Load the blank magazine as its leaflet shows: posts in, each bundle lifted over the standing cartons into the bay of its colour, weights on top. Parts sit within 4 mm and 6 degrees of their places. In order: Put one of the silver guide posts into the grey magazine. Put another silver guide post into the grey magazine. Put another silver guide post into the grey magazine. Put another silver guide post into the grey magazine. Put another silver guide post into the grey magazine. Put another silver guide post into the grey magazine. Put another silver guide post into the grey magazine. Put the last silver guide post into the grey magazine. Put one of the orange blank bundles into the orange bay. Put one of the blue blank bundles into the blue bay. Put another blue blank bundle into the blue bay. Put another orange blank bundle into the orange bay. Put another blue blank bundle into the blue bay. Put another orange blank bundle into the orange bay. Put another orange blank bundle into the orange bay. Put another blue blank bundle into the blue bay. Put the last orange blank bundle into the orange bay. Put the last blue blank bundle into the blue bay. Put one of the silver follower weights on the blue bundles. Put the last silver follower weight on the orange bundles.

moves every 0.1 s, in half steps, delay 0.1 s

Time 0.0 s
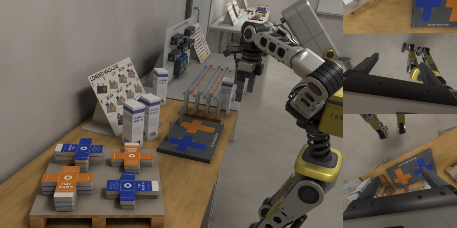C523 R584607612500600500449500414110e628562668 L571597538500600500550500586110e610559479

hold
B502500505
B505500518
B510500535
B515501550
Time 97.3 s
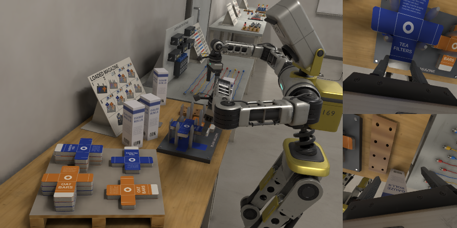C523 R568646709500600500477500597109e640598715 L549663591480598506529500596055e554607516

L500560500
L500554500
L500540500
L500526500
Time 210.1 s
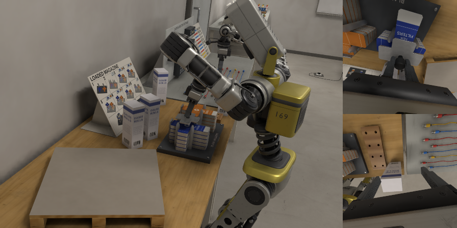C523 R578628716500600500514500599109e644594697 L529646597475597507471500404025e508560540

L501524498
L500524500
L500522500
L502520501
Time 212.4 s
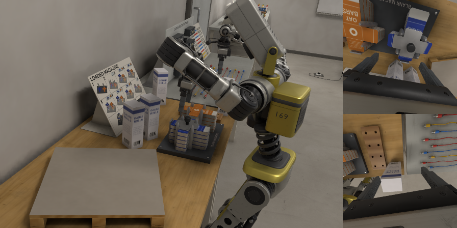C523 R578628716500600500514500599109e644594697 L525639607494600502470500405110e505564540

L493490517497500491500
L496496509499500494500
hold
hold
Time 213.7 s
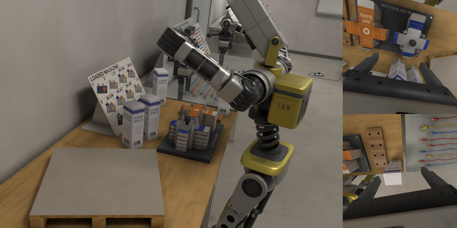C523 R578617716500600500514500599109e644583697 L524627610500600500470500405110e504555542

hold
hold
hold
hold
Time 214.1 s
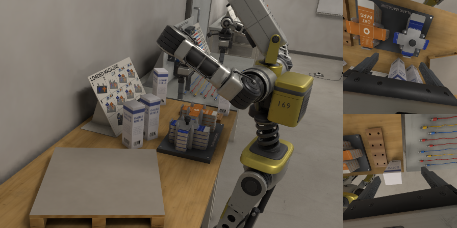C523 R578617716500600500514500599109e644583697 L524627610500600500470500405110e504555543

B500500503
B499500508
B499500514
B499500520
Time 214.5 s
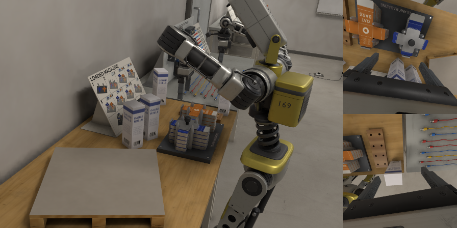C523 R576617716500600500513500599109e643583697 L524627609500600500472500404110e505555541

R498500499 B498500526
L498500499 B497500532
B497500537
R498500499 B497500543
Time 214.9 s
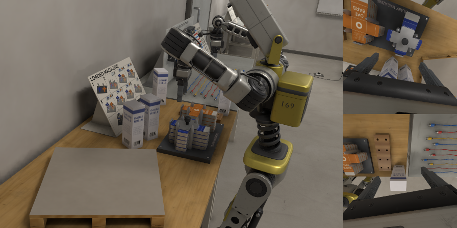C523 R564617712500600500504500600109e634583699 L521627601500600500480500402110e508555533

B496500548
B496500553
L501500498 B496500557
B495499562
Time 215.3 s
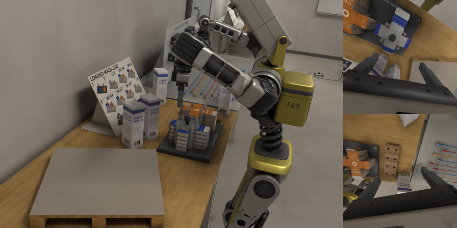C523 R544617703500600500489500599109e616583701 L519627586500600500495500400110e516555518

L500500500500498500500 B494499566
R500498500 B494500570
L501498498 B495500573
B495500575
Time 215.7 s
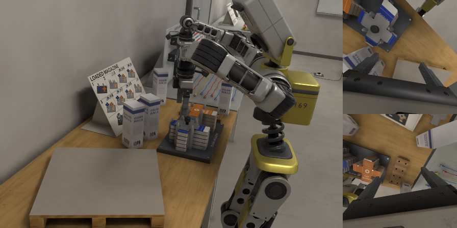C523 R521617686500600500469500595109e592583699 L520627567500600500517500401110e531555500

R498500499 B494499578
B493499580
B493500582
B494500584
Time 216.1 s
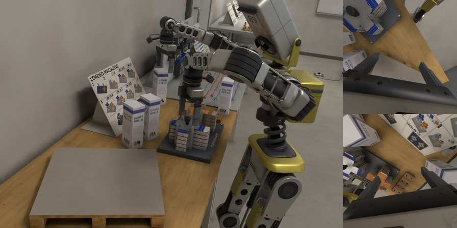C523 R498617660500600500447500585109e565583690 L527627545500600501540500408110e552555482

B494499585
B493499585
B493500584
B494500584
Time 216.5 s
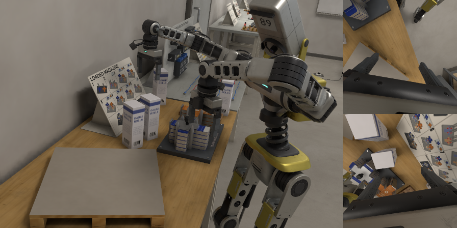C523 R482617628500600500427500568109e538583674 L539627523500600501562500421110e579555470

B494499583
B494499582
B493500580
B494500578
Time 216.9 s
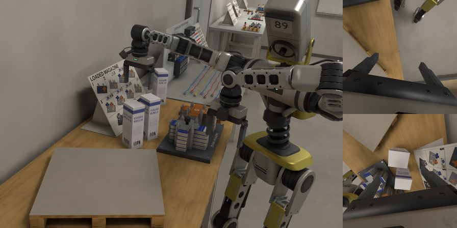C523 R474617593500600500412500548109e517583652 L555627506500600501580500440110e608555464

B494500576
B494499573
B495499569
R501500503 B495500565
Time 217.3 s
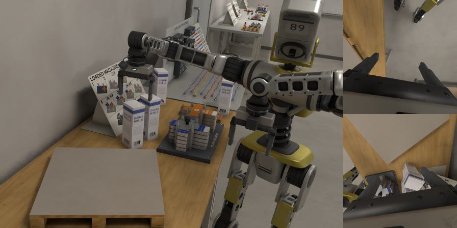C523 R475617561500600500404500526109e503583627 L574627495500600501591501459110e636555466

B495500561
B495500557
B496500552
B497500547
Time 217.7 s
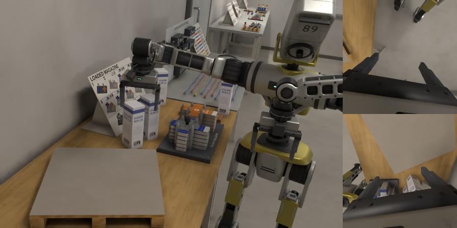C523 R481617536500600500400500508109e497583606 L591627489500600500597501477110e657555472

B497499542
B497500537
R499500502 L499500502 B497500531
B498500525
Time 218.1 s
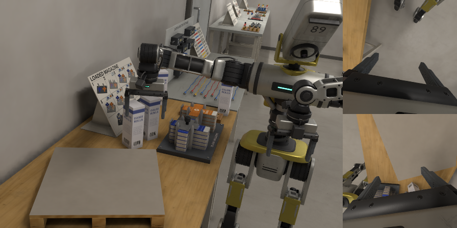C523 R487617520500600500400500496109e494583590 L602627487500600500599500489110e671555479

R499500502 B499500520
L497500501 B499500514
R499500502 L497500501500502500500 B499500507
hold
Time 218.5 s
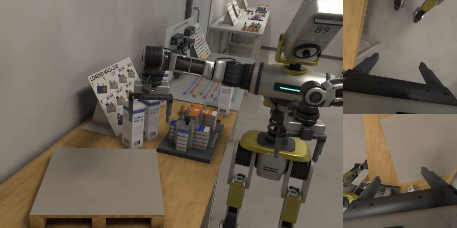C523 R491617513500600500400500491109e494583583 L607627486500600500600500494110e677555483

hold
hold
hold
hold
B497500501
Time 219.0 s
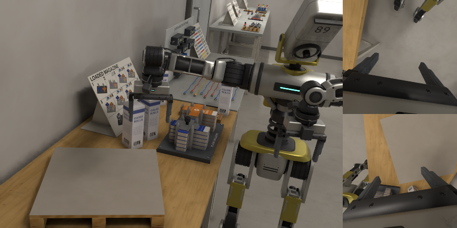C523 R491617514500600500400500491109e494583583 L607627486500600500600500493110e677555483

B489500504
B476500508
B462500512
B451499515
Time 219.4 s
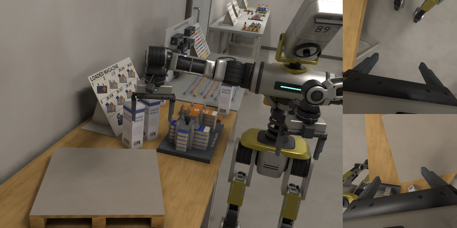C523 R494617517500600500401500489109e495583586 L610627492500600501600500495110e680555488

B443499518
B439499519
B439499520
B442499519
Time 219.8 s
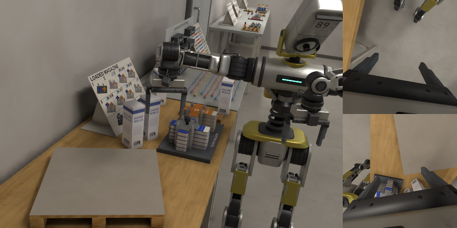C523 R505617535500600500401500484109e502583602 L622627516500600500600500500110e691555514

B447499517
B455499514
B467499511
B480500507
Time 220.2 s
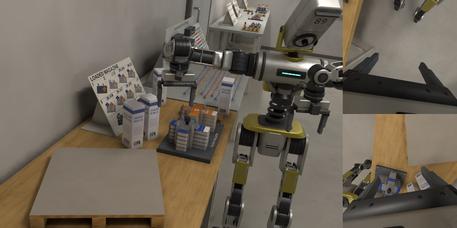C523 R513617551500600500402500479109e508583618 L632627538499600500600501505110e701555540

hold
hold
hold
hold
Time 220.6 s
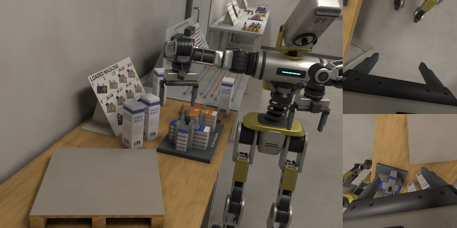C523 R514617552500600500402500478109e509583621 L633627540499600500600501506110e703555546

hold
hold
hold
B500500499
B500500492
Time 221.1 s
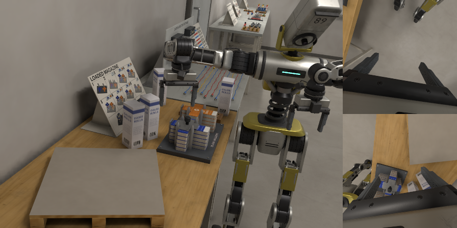C523 R514617552500600500402500478109e509583621 L633627540500600500600500506110e703555546

B500500481
R499500502 B500500467
R498500503 B500500455
L497500501 B500500445
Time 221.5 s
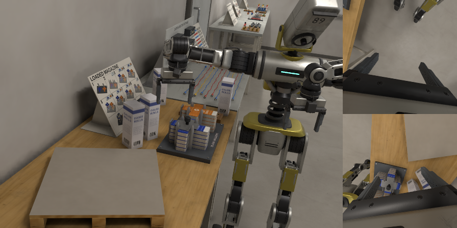C523 R510617559500600500401500483109e508583628 L628627540499600500600501501110e698555542

R499500502 B500500437
B500500430
R499500502 B500500427
B500500425
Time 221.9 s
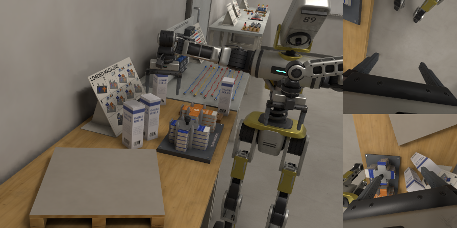C523 R499617585500600500400500502109e510583653 L611627544500600500598500482110e680555533

B500500426
B500500430
B500500436
B500500444
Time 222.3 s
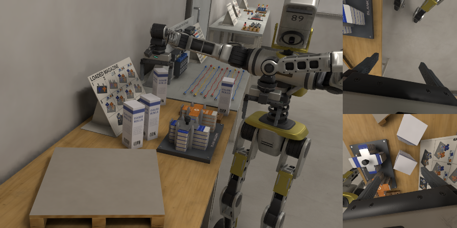C523 R491617618500600500403500524109e518583682 L592627553500600500592500461110e657555526

B500500453
R501500498 B500500465
R499500497 B500500477
L501500498
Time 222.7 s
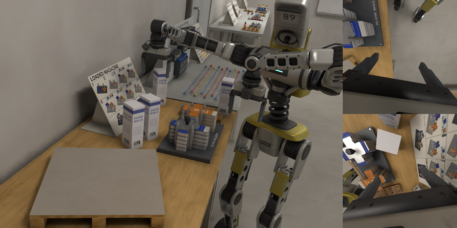C523 R491617640500600500408500538109e526583699 L580627561500600500585500447110e641555525

R501500496
L501500498
hold
hold
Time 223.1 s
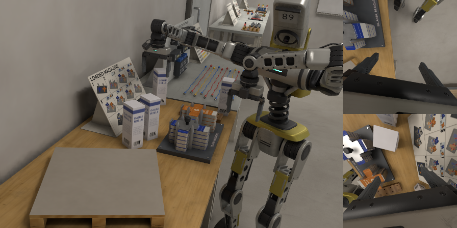C523 R491617641500600500408500540109e527583700 L580627561500600501584500446110e639555525

R499500504500506500460
R500500512499512502460
R498500521497522501460
R499500528496530502480
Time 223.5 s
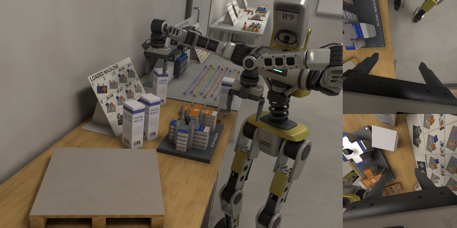C523 R491617642500600500410500544069e528583701 L580627561500600501584500446110e640555525

R498500532496534502500
R499500535496538502500
R499500535496538502500
R499500535496538502500
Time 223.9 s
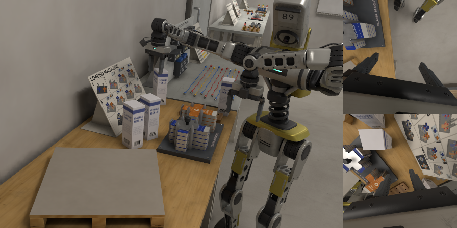C523 R491617649498600497424500565049e531585707 L580627562500600501584500446110e640555525

R499500535498538503500
R499500535498538503500
R497500534498538503500
R497500534498538503500
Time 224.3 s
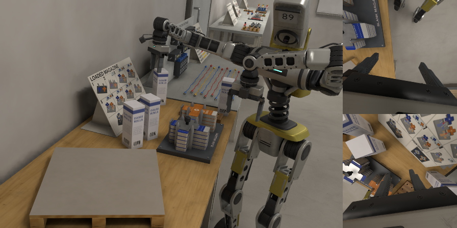C523 R490617657494600496446500584049e535588712 L580627561500600501584500446110e640555525

R499500535498538503500
R497500537498538503500
R497500537499538504500
R497500537499536504500
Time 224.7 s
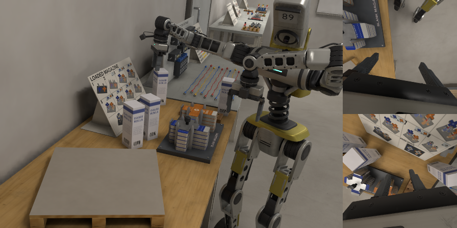C523 R490617664490599496473501596049e539590717 L580627562500600501584500446110e640555525

R499500535499536504500
R497500537499538502500
R496500536499538502500
R495500537499538502500
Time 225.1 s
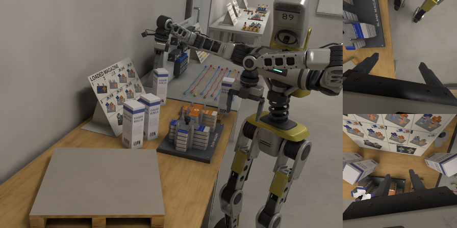C523 R489617672487599499501502600049e543592720 L580627562500600501584500446110e640555525

R496500536497538501500
R494500534496538499500
R492500533494536498500e508508503
R492500533492536497500e507512504
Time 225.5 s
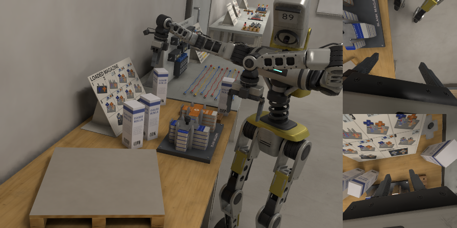C523 R488617680486599500530504595049e545593723 L580627562500600501584500446110e640555525

R491500532492536497500
R491500532494536498500
R491500532494536498500
R491500532491538499500
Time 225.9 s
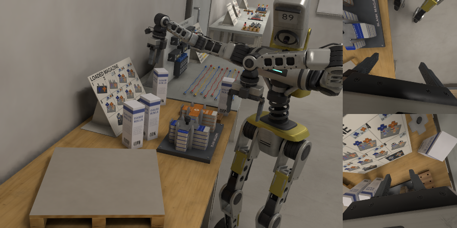C523 R486617688488599498555508583049e547595724 L580627562500600501584500446110e640555525

R491500532491538499500
R491500532492536502500
R488500533493536503500
R490500534492536502500
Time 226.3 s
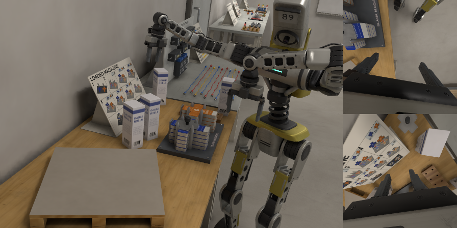C523 R484617695487599495576513564049e549596725 L579627562500600501584500446110e640555525

R491502532492536502500
R489506531494538501500e506512502
R487510530494538501500
R487516530493538500500
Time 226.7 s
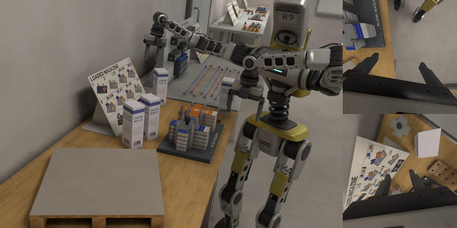C523 R482617702484599494590517539049e551597726 L580627562500600501584501446110e639555525

R487522530494538498500
R486524529495538497500
R487528527495536497500
R487532527495536497500
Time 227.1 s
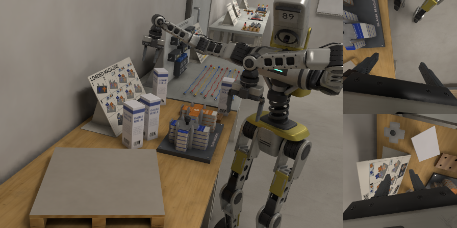C523 R479622708484598494598517510049e552598727 L580627562500600501584500446110e639555525

R485536526495538497500
R485536526493538496500
R485534526493536496500
R485534526494536498500
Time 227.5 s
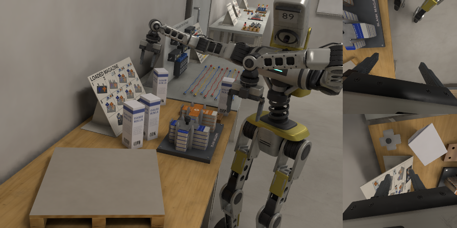C523 R476629714485599494597514482049e552598727 L580627562500600501584500446110e639555525

R486536525494536498500
R485536526492538497500e495504497
R484534525491538499500e493508496
R484534525493536500500
